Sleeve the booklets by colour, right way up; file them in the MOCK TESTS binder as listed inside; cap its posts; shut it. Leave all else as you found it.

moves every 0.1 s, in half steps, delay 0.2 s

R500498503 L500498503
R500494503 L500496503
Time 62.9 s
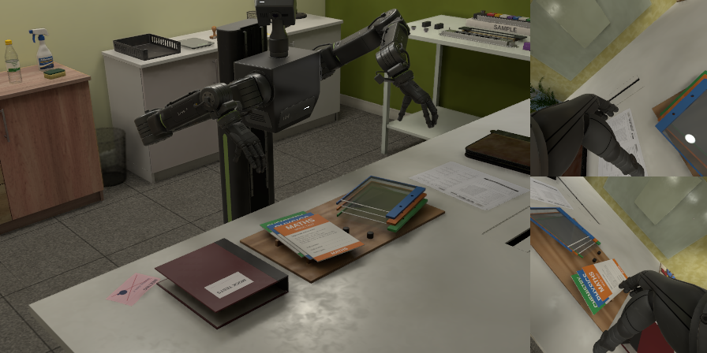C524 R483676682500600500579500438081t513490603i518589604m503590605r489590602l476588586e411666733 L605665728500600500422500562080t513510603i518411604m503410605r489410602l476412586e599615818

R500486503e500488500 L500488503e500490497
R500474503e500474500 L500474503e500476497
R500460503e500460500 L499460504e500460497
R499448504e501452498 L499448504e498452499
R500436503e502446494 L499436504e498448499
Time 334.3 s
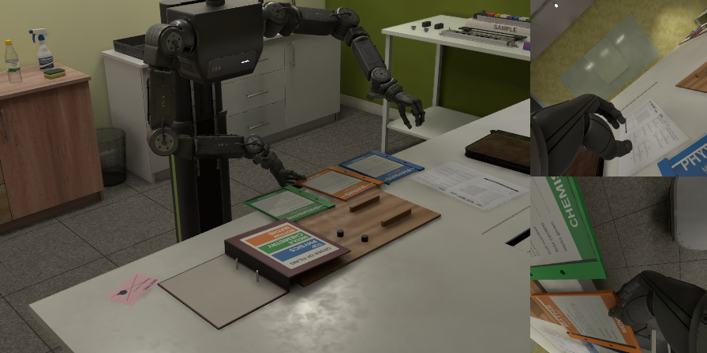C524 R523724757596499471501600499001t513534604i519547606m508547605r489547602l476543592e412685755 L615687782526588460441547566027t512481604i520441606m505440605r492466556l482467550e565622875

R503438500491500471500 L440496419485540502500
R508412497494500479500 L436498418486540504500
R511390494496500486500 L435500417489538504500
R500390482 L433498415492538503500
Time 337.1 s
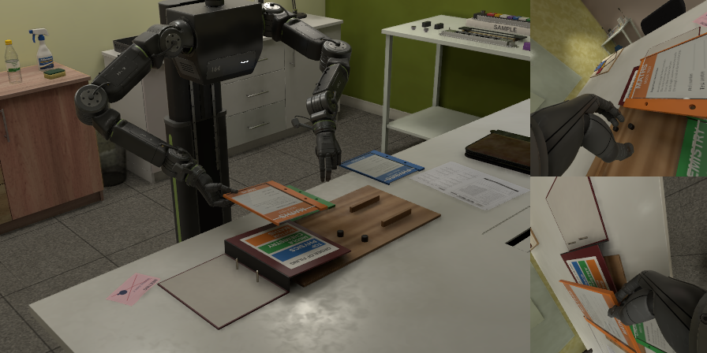C524 R474697673594485470506596472000t514533605i518547606m502545604r490543602l476543592e371643719 L535687685501600491490509599034t512484604i520437606m505437605r492466556l482467550e550630784

hold
R502496504500500500500
hold
hold
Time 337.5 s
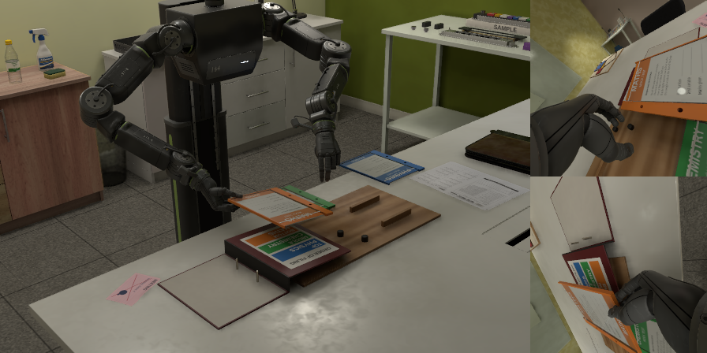C524 R475698671595487471504595470001t513533605i518547606m502546604r490544602l476543592e375643716 L534687685501600491490509599034t512484604i520437606m505437605r492466556l482467550e550630784

Rt502542469i498473484m503489494
hold
hold
Ri498474485m498490495
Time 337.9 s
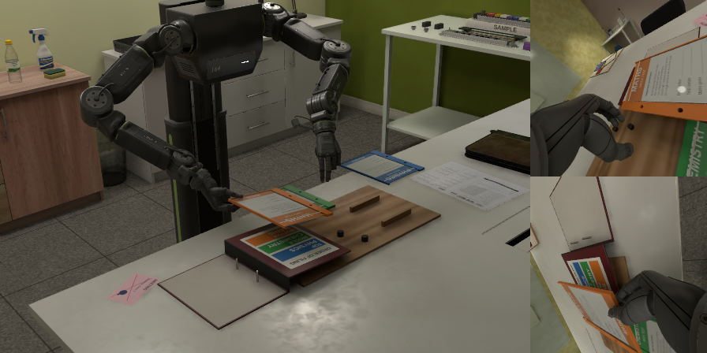C524 R476698671595488471503595470001t513533605i518547606m505547605r490544602l476543592e375643715 L534688685501600491490509599034t512484604i520437606m505437605r492466556l482467550e550630784

R502496504
hold
R502494504
R502496504
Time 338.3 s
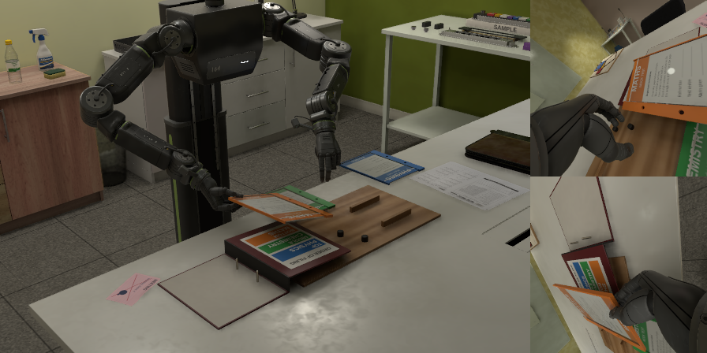C524 R476698671595488471503595470001t511533604i518547605m506547605r490546602l476543592e375643715 L534688685501600491490509599034t512484604i520437606m505437605r492466556l482467550e550630784

hold
R500498503500500497500
B500498500
R500496503 B502492500
